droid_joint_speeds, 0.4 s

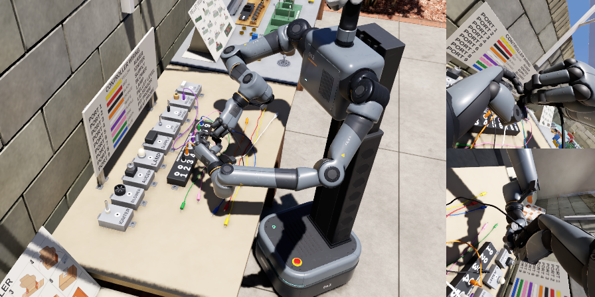R joints 51 40 -62 126 16 -85 18, 537 -8 244, 50 -38 -78, 60 80 -1, 3, tips 17 35 123, 24 55 124, 6 55 125, -13 42 57. L joints 35 27 -27 72 138 -66 -10, 552 -28 223, -60 -80 4, -79 57 -23, 5, tips 17 -30 108, 25 -58 109, 6 -45 64, -14 -43 56. Torso joints 742. Base. Camera 1090 1214 1361, -32 -67 -66, -91 41 3

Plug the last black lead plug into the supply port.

[0.02, -0.02, 0.01, 0.02, 0.02, -0.04, 0.00, 1.00, 0.000, 0.000, 0.000, 0.000, 0.000, 0.000, 0.000, -0.003, -0.002, 0.000, 0.002, -0.002, 0.17, -0.06, 0.11, -0.45, -0.01, -0.29, -0.09, 0.88, 0.001, 0.006, 0.001, 0.003, -0.013, 0.000, 0.000, 0.002, 0.019, 0.000, 0.007, 0.022, 0.000, 0.000, 0.000, 0.000]
